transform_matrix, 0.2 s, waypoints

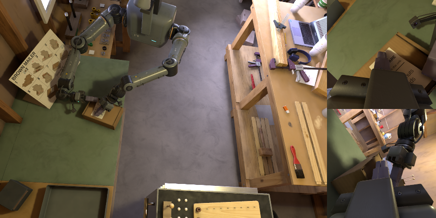R 648 -164 956, -20 98 -1, 25 6 97, 0. L 738 -121 953, 64 -47 -60, -75 -54 -37, 0. Base. Camera 1217 243 2238, -45 2 -89, -25 96 15
right matrix: -0.947 0.253 -0.199 0.648 -0.191 0.058 0.980 -0.164 0.259 0.966 -0.007 0.956; gripper: 0.000
left matrix: 0.151 -0.751 0.642 0.738 -0.693 -0.544 -0.473 -0.121 0.705 -0.373 -0.603 0.953; gripper: 0.000
base: 0.000 0.000 0.000

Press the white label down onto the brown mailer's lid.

right gripper: 0.014
left matrix: 0.154 -0.753 0.640 0.738 -0.695 -0.543 -0.472 -0.121 0.703 -0.372 -0.606 0.945
